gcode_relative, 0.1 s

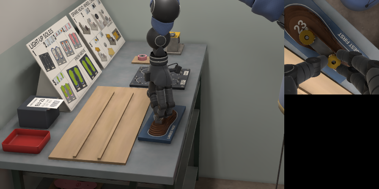R 604 -135 76, 0 0 -100, -27 96 0, 15, tips 0 -18 176, 15 18 177, -15 20 178. Camera 870 1295 789, -13 -90 -41, -99 16 -3

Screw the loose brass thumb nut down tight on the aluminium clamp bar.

G91 G1 X-0.5 Y-0.2 Z-0.1 A0.0 B0.0 C-10.1 S0.1
